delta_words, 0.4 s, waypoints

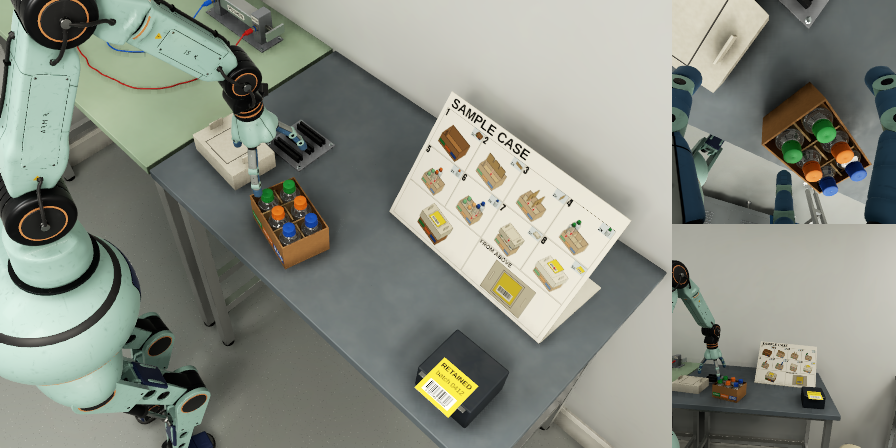R -161 1090 980, 12 99 6, 77 -5 -63, 142, tips 0 -82 146, 71 41 146, -71 41 147. Base. Camera 1217, -1 80 60, 100 1 0

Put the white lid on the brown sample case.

R left 96 down 31 away 129 tipnear 2 cw 13 tipleft 7t500500500i499499500m501499500 B500500500
